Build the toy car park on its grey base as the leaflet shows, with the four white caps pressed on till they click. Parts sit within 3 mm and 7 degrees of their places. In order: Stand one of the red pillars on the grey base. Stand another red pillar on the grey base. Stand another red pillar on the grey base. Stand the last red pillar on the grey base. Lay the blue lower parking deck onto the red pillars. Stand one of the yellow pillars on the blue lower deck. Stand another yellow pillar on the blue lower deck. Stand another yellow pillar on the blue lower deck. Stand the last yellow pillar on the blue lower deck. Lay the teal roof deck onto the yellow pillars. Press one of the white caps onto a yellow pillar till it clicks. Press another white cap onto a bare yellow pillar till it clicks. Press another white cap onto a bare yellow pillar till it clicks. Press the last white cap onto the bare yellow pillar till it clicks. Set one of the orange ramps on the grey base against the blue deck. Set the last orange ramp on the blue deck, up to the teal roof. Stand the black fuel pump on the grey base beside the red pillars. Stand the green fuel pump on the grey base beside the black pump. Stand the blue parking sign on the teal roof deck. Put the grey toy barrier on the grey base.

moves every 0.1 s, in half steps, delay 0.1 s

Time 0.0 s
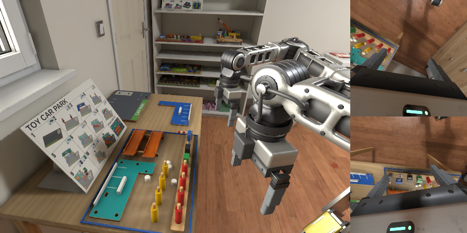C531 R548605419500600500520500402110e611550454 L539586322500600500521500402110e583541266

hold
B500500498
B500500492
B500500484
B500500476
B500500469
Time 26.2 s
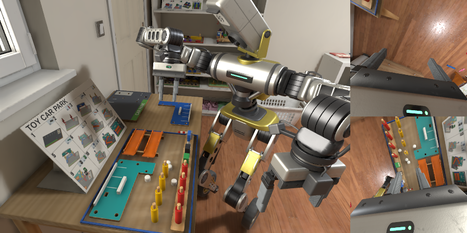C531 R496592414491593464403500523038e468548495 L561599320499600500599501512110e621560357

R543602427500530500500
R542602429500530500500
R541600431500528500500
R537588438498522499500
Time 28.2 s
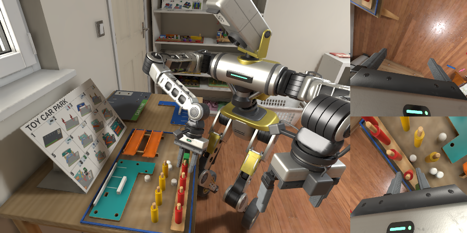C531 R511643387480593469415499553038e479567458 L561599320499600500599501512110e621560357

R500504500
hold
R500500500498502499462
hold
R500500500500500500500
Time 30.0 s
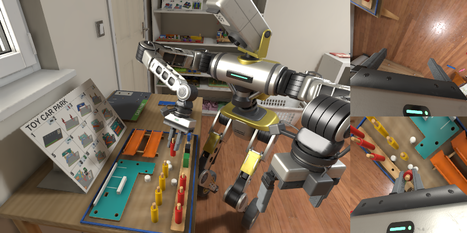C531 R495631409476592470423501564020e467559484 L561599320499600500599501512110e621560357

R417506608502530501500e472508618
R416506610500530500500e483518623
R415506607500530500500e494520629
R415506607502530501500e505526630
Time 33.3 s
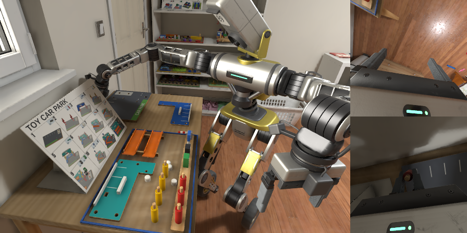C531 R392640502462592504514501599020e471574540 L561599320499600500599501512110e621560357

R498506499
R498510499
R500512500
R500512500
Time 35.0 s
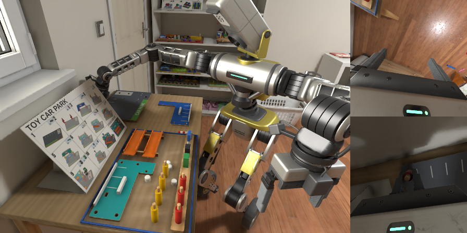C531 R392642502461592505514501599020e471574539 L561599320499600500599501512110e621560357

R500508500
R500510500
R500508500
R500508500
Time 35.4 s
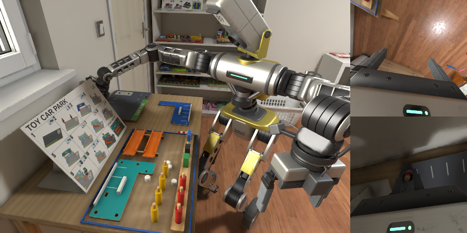C531 R392644502461592505514501599020e470574539 L561599320499600500599501512110e621560357

R500508500
hold
hold
R500500500
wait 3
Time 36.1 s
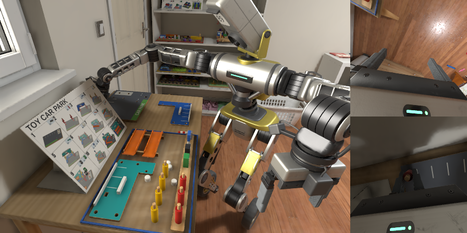C531 R392644502461592505514501599020e470575539 L561599320499600500599501512110e621560357

R500500500500500500512
hold
hold
hold
R500498500
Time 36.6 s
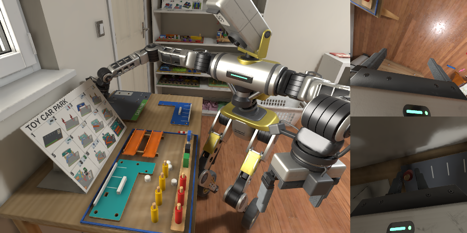C531 R392644501461592505514501599032e470574539 L561599320499600500599501512110e621560357

R500484500
R503468499
R513456497
R528452498500498500500
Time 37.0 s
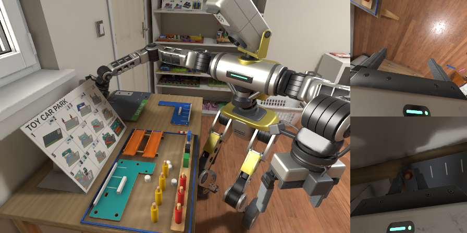C531 R393640501461592505514501599032e471574541 L561599320499600500599501512110e621560357

R547456499500496500500
R566466497500496500500
R580480495500492500500
R588490490500490500500
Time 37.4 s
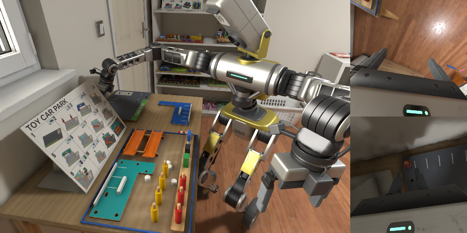C531 R404631501461592504511501599032e478577551 L561599320499600500599501512110e621560357

R588494477501488498500
R588496459501486498500
R590498435501482498500
R593498421501480498500
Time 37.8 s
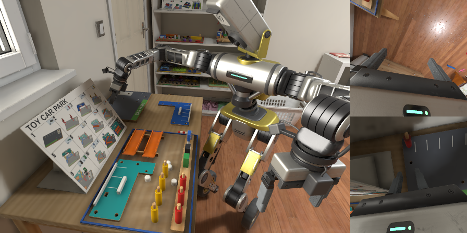C531 R423630494461592500501501600032e482579555 L561599320499600500599500512110e621560357

R593496408501478498500
R588496403499478497505
R586496400499480497500e459468439
R582496398500480500500e457458425
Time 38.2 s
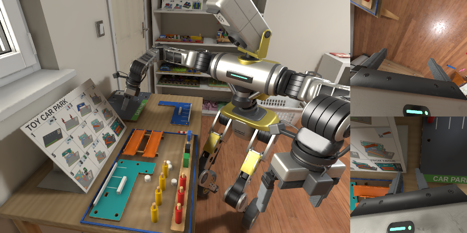C531 R441629474462592494486500599037e475574546 L561599320499600500599501512110e621560357

R581496395500478500500
R578494393501478498500
R578494393499478497500
R576494393499480497500
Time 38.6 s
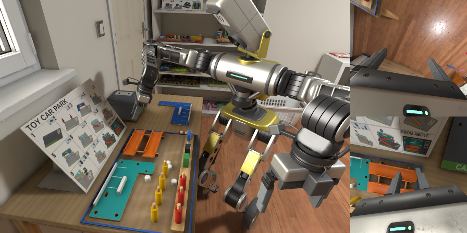C531 R460627448464592488469500595037e466566524 L561599320499600500599501512110e621560357

R574494392500480500500e487468377
R574494392500478500500e500470375
R574494392498478499500e511476380
R574494392499478497500
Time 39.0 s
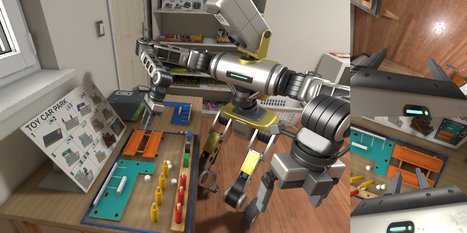C531 R475626424466592483454500589037e464560498 L561599320500600500599500512110e621560357

R572496391501478498500
R573494389500478500500
R575494390498480499500
R574494392498480499500e553500399
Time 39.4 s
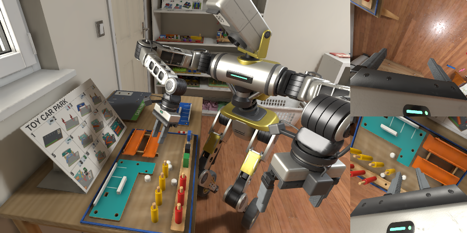C531 R490625401470593478441500581037e471559474 L561599320499600500599501512110e621560357

R570498394500482500500
R566500399499484502500
R559508413
R545514431498494499500
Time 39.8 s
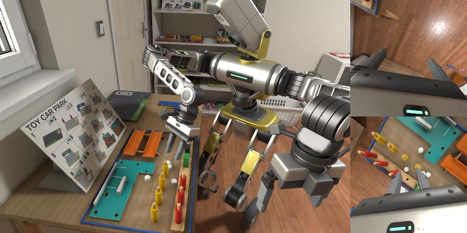C531 R503625381472593476433499575037e484561454 L561599320499600500599501512110e621560357

R529518456
R512520475
R505514489
hold
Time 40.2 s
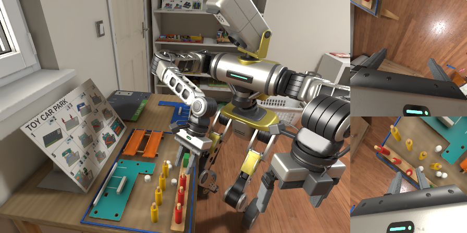C531 R508629373473593475432500573037e489565448 L561599320499600500599501512110e621560357

hold
hold
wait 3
R497500501
hold
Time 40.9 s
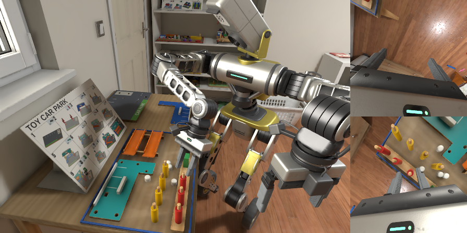C531 R508629373473593475432500573037e489565449 L561599320499600500599501512110e621560357

hold
hold
R502508501
R502520501
R500534500
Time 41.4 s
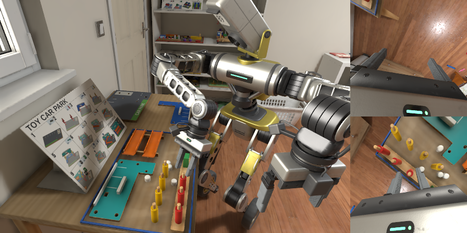C531 R508631373473593475432500573037e489566449 L561599320499600500599501512110e621560357

R500544500
R500548500
R500544500
R500534500
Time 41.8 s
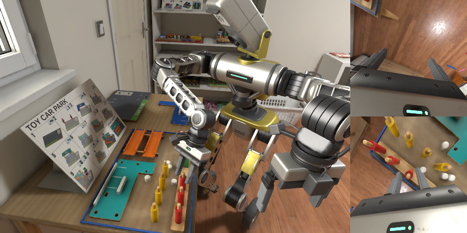C531 R508641373473593475432500573037e489571447 L561599320499600500599501512110e621560357

R500524500
R500512500
hold
hold
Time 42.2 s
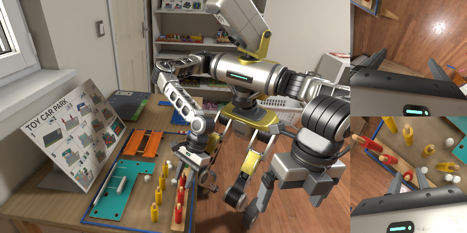C531 R508644373473593475432500573037e489572447 L561599320499600500599501512110e621560357

R500500500499500502462
hold
hold
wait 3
R500484500
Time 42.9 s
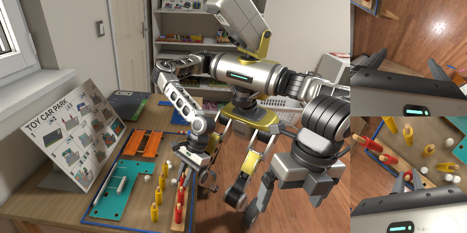C531 R508644373472592474432500573020e489572447 L561599320499600500599501512110e621560357

R499464502
R496440507
R492426516500502500500e487454518
R479424532500504500500e476450530
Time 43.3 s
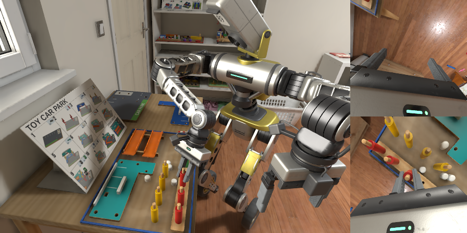C531 R508635374472592474432500573020e487566450 L561599320499600500599501512110e621560357

R468432551500506500500e463452547
R454448571500508500500
R445464589502510501500
R435480604503514499500
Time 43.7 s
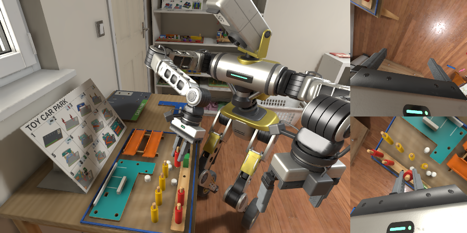C531 R500621386470592475436500577020e478557463 L561599320499600500599501512110e621560357

R430488610501518498500
R428494614500518500500
R428496614502518501500e459496614
R427496616502518501500e468502618
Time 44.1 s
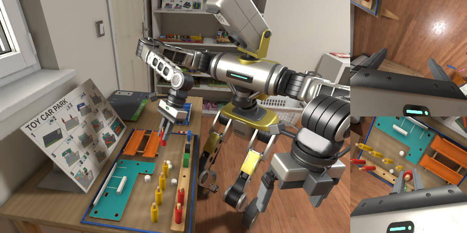C531 R486619410468592478445501584020e467556486 L561599320499600500599501512110e621560357

R427496616502518501500e477510623
R427498616502518501500e485520629
R428500614502518501500e497524632
R428502614502518501500e508532631
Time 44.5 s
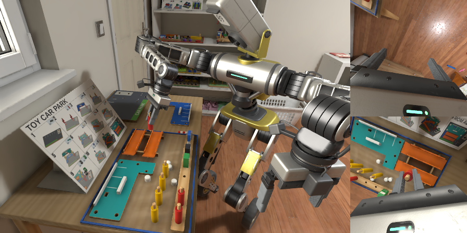C531 R470618438465592484458500591020e465559514 L561599320499600500599501512110e621560357

R428504614500518500500e522542627
R428506614500520500500
R430508615502520501500
R430508615502518501500
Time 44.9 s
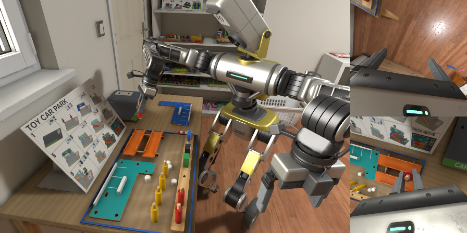C531 R455619462463592489471500596020e472570541 L561599320499600500599501512110e621560357

R428510614502518501500
R428514614500518500500
R430516615500518500500
R430516615502518501500e556544553
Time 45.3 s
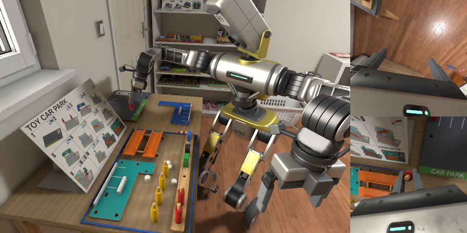C531 R441622487463592493483501599020e485581558 L561599320499600500599501512110e621560357

R430518615502518501500e551538541
R429520612502518501500e543534530
R430522613502518501500
R431524611499518502500
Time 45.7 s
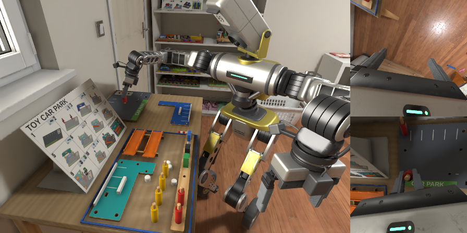C531 R428625509462593498495500600020e495588565 L561599320499600500599501512110e621560357

R431524611499518502500
R430524610502518501500e507506504
R430524610502516501500e497506496
R431524607499512502500e490502493
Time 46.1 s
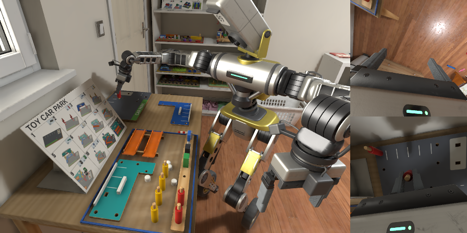C531 R414631533462593503508500600020e497590566 L561599320499600500599501512110e621560357

R435524599499510502500
R446522582
R457522564502504501500
R471522539
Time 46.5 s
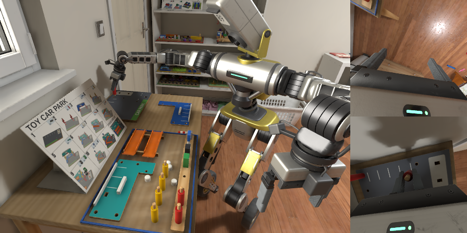C531 R403636554462593505514500599020e494588564 L561599320499600500599501512110e621560357

R483520521
R492512507
hold
hold
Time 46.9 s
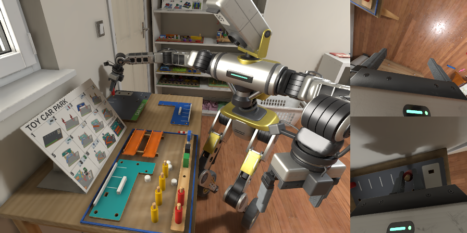C531 R400640558462592506514500599020e492587563 L561599320499600500599501512110e621560357

hold
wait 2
R501504498
R501510498499500502500
R501512498
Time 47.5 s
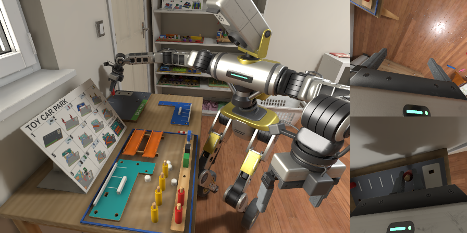C531 R400640558462592505514500599020e492587564 L561599320499600500599501512110e621560357

R500512500
R500510500
R500510500e498506499
R500510500e498506499
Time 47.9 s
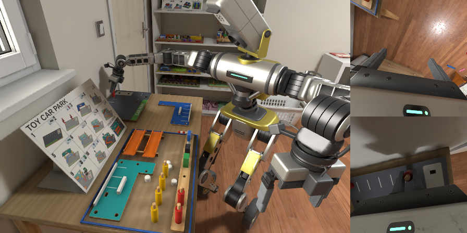C531 R400643557461592505514500599020e492587564 L561599320499600500599501512110e621560357

R500512500e498504499
R500508500e498500499
Re498502499
hold
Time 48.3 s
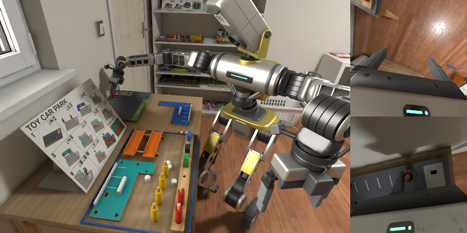C531 R400644557461592505514500599020e492588563 L561599320499600500599501512110e621560357

hold
R500504500500500500512
hold
hold
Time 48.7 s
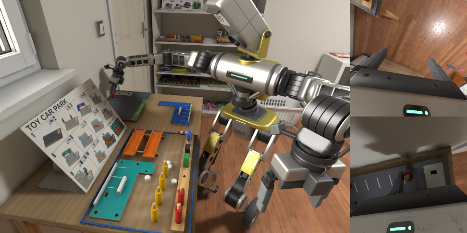C531 R400645557462592505514500599032e492588563 L561599320499600500599501512110e621560357

R500486500
R500466500
R501444498
R504426493500498500500
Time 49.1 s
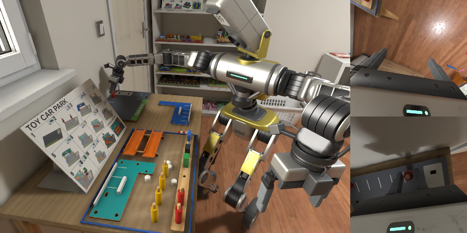C531 R400640557461592505514500599032e492587564 L561599320499600500599501512110e621560357

R508422484500496500500
R514430476500496500500e502502501
R521452463500496500500
R527476451500494500500
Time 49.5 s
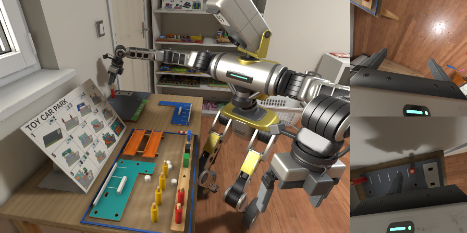C531 R402624552461592504512501599032e493587564 L561599320499600500599501512110e621560357

R538494432501490498500
R548500412500486500500e514512507
R556502396500482500500e511512505
R562504385500480500500e504504502
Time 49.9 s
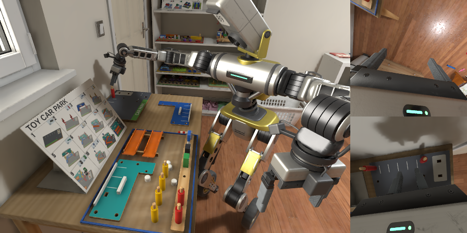C531 R410623537461592502504500600032e496589566 L561599320499600500599501512110e621560357

R568506382499478497500e496498498
R569506380499476497500e487494491
R568506377498476499500
R566506376498478499505
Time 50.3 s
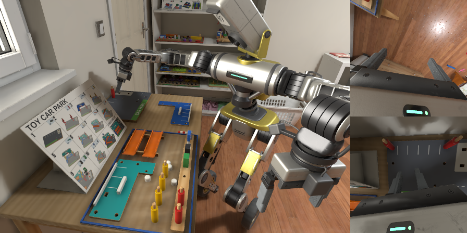C531 R424624512461592496487499599032e494588564 L561599320499600500599501512110e621560357

R567506379499478497500
R569506380501478498500
R569504380500476500500
R567504379498476499500
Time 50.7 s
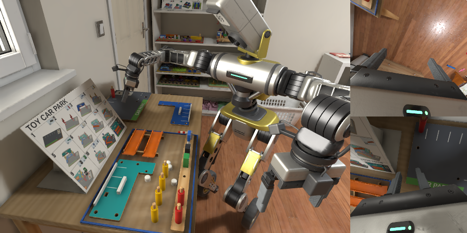C531 R437625486463592490472499596037e483580557 L561599320499600500599501512110e621560357

R567504379499478497500
R569504380499478497500e442452411
R568504382500478500500e446450402
R566502381500478500500e453450387
